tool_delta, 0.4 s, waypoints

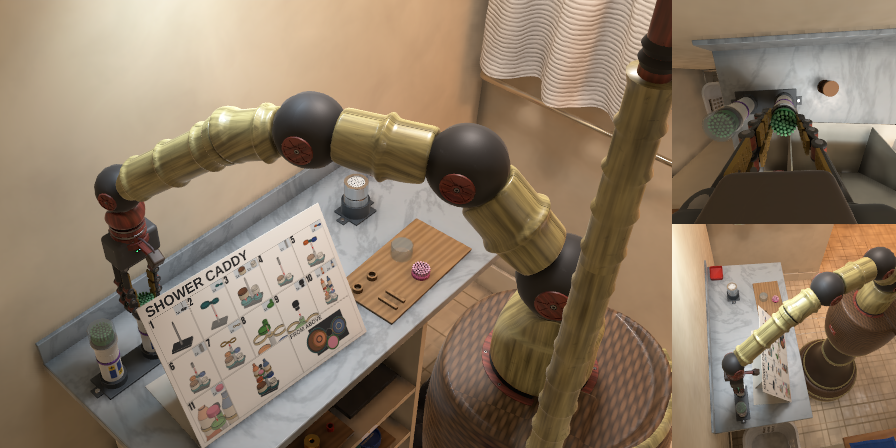R -363 1211 1099, 0 100 0, 69 0 73, 39. Base. Camera 1370, 0 68 74, 100 -1 0

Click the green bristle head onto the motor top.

R497502520500500500461 B500500500
